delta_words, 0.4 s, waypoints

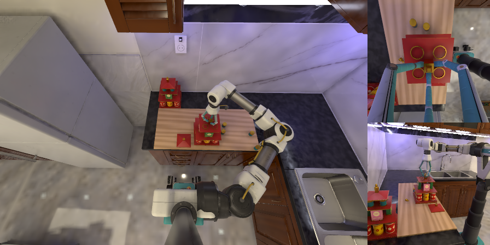R 183 883 468, 4 100 -1, -52 1 -85, 21, tips 0 -19 198, 17 10 199, -10 6 198. Base. Camera 1133, 0 89 46, 100 0 0

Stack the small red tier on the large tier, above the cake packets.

R down 13 near 1 tipaway 0 close 15t500511496i484486494m511493496 B500500500
